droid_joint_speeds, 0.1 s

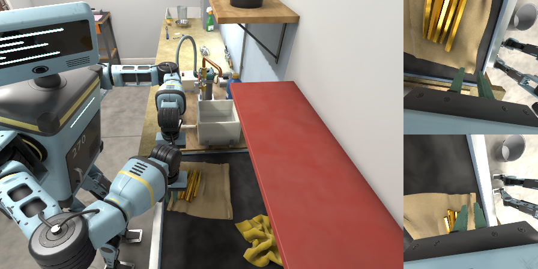R joints 112 38 -99 108 -87 84 -28, 447 -161 44, -1 0 -100, -99 -11 1, 15. L joints 103 20 -90 104 88 -90 1, 417 34 37, 0 0 -100, -99 -12 0, 29. Torso joints 482. Base. Camera 590 -599 746, -6 74 -67, 100 9 0

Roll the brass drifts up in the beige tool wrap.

[-0.04, 0.00, -0.03, 0.07, -0.09, -0.03, 0.00, 0.86, -0.03, -0.01, -0.02, 0.01, -0.03, 0.02, 0.03, 0.78, 0.000, 0.000, 0.000, 0.00]
